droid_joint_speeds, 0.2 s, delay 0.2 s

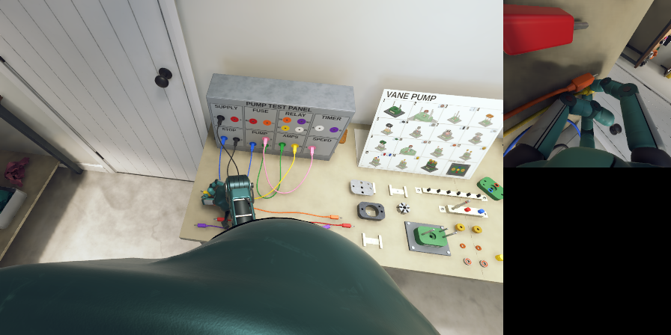R joints -28 4 84 8 -81 -52, 381 280 857, 13 76 -64, 11 63 77, 22, tips 0 30 106, 12 7 149, -12 7 149. Torso joints 811. Base. Head 18 61. Camera 92 21 1688, 47 16 -87, 32 -95 0

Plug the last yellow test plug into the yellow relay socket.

[0.00, 0.00, 0.00, 0.00, 0.00, 0.00, 0.96, 0.000, -0.005, -0.007, 0.000, 0.000, 0.000, 0.000, 0.000, 0.000, 0.000, 0.000, 0.000, 0.00, 0.00, 0.00]
